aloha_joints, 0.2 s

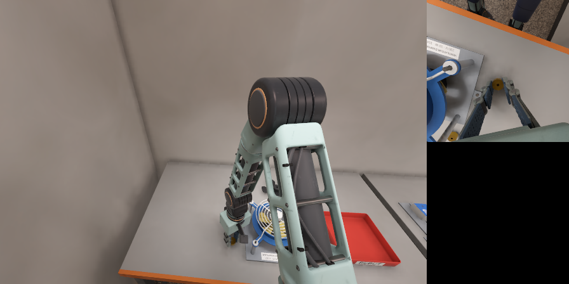R joints -14 39 4 131 -13 11 -5, 359 104 838, -1 0 -100, -56 83 0, 27. Torso joints 422. Base. Camera 7 144 1575, 81 9 -59, 11 -99 0
[-0.241, 0.678, 0.070, 2.290, -0.224, 0.186, -0.084, 0.20, 0.422, 0.000, 0.000, 0.000]

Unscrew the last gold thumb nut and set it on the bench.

[-0.280, 0.716, 0.034, 2.280, -0.176, 0.157, -0.011, 0.14, 0.423, 0.000, 0.000, 0.000]
